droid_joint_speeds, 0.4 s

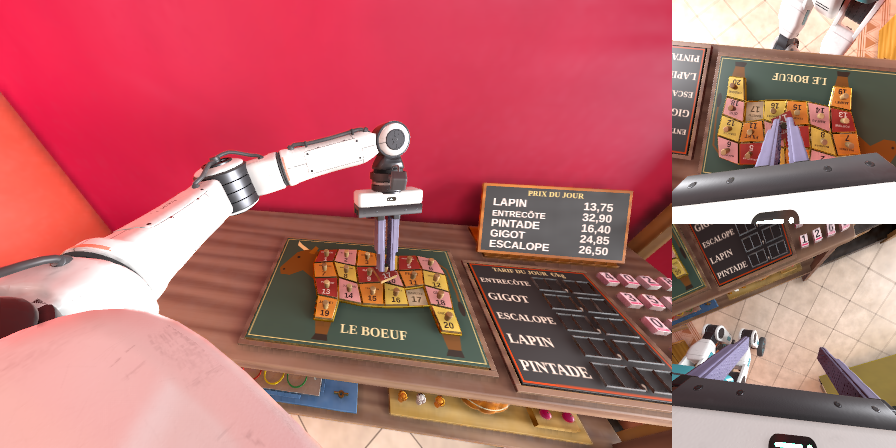R joints -5 115 30 109 -57 103 -149, 335 -382 269, 0 0 -100, 0 -100 0, 128. L joints 82 35 -73 79 101 -102 -90, 481 162 88, -25 -24 -94, -69 72 1, 11. Torso joints 266. Base. Head 36 38. Camera 140 51 468, 64 46 -62, 59 -81 0

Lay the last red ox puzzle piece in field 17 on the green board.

[0.00, 0.00, 0.00, 0.00, 0.00, 0.00, 0.00, 0.00, 0.04, -0.71, -0.12, -0.63, -0.15, -0.13, -0.73, 1.00, 0.000, 0.000, 0.000, 0.000, 0.00, 0.00]
